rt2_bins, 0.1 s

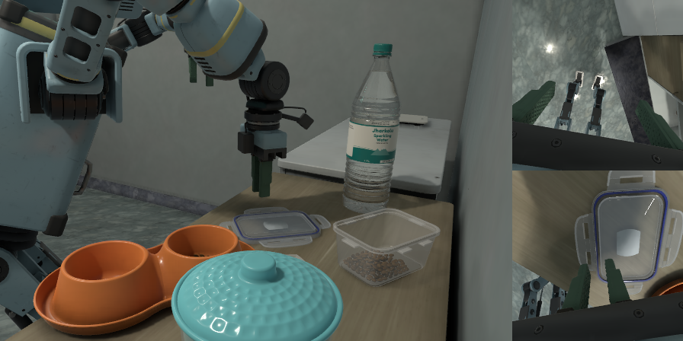R 352 -492 64, 0 0 -100, -11 -99 0, 22. L 432 -13 231, 0 0 -100, 0 -100 0, 110. Camera -34 -1111 329, 49 82 -30, 86 -51 3

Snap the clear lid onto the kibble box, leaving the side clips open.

0 129 128 123 129 126 119 205 128 128 128 128 128 128 0
